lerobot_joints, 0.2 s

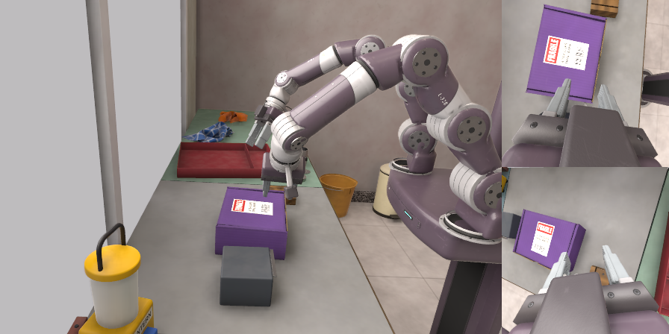R joints 15 16 29 79 -137 -46 113, 562 -214 209, 40 39 -83, 45 -87 -20, 60. L joints 3 35 -4 100 -140 -56 61, 495 93 180, 2 -54 -84, -100 1 -3, 51. Torso joints 610. Base. Camera 556 949 566, 1 -93 -36, -100 -4 6
{"right_j1.pos": 15.4, "right_j2.pos": 15.9, "right_j3.pos": 28.9, "right_j4.pos": 78.6, "right_j5.pos": -137.4, "right_j6.pos": -46.1, "right_j7.pos": 113.2, "right_grip.pos": 64, "left_j1.pos": 3.2, "left_j2.pos": 34.8, "left_j3.pos": -3.8, "left_j4.pos": 100.3, "left_j5.pos": -139.8, "left_j6.pos": -56.4, "left_j7.pos": 60.7, "left_grip.pos": 54, "t1.pos": 610.4, "forward.pos": 0.0, "left.pos": 0.0, "turn_left.pos": 0.0}

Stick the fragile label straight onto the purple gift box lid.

{"right_j1.pos": 15.3, "right_j2.pos": 15.9, "right_j3.pos": 28.9, "right_j4.pos": 78.6, "right_j5.pos": -137.5, "right_j6.pos": -46.0, "right_j7.pos": 113.3, "right_grip.pos": 64, "left_j1.pos": 8.6, "left_j2.pos": 33.4, "left_j3.pos": -4.2, "left_j4.pos": 100.1, "left_j5.pos": -142.8, "left_j6.pos": -60.4, "left_j7.pos": 58.8, "left_grip.pos": 64, "t1.pos": 610.4, "forward.pos": 0.1, "left.pos": 0.0, "turn_left.pos": 0.0}
